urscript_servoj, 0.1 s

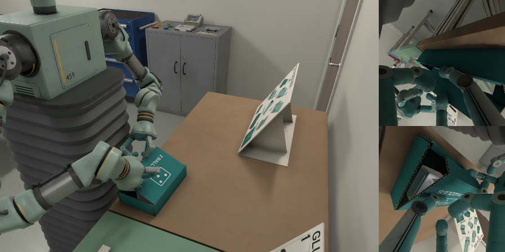R joints 25 44 -41 124 100 -88 -10, 355 -102 89, 0 63 -78, -1 78 63, 10, tips 0 1 146, 17 9 108, -17 10 109. L joints 11 35 -53 135 55 -69 -10, 294 -8 62, 23 -73 -64, 18 68 -71, 11, tips 0 2 148, 16 -9 108, -17 -10 109. Torso joints 489. Base. Camera 725 -655 688, -31 79 -53, 93 36 1
servoj([0.4306, 0.7759, -0.7165, 2.1710, 1.7388, -1.5357, -0.1729]) # right
rq_move(237) # right
set_thumb([0.000, 0.001, 0.146]) # right
set_index([0.017, 0.009, 0.108]) # right
set_middle([-0.017, 0.010, 0.109]) # right
servoj([0.1870, 0.6160, -0.9295, 2.3495, 0.9613, -1.2016, -0.1681]) # left
rq_move(235) # left
set_thumb([0.000, 0.002, 0.148]) # left
set_index([0.016, -0.009, 0.108]) # left
set_middle([-0.017, -0.010, 0.109]) # left
set_torso([0.489])
set_base([0.000, 0.000, 0.0000])

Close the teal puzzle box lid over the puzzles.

servoj([0.4258, 0.7686, -0.7463, 2.1929, 1.6954, -1.5587, -0.1254]) # right
rq_move(231) # right
set_thumb([0.000, -0.005, 0.150]) # right
set_index([0.017, 0.009, 0.109]) # right
servoj([0.1750, 0.6167, -0.9294, 2.3540, 0.9513, -1.1913, -0.1696]) # left
rq_move(229) # left
set_thumb([0.000, -0.008, 0.142]) # left
set_middle([-0.017, -0.007, 0.108]) # left
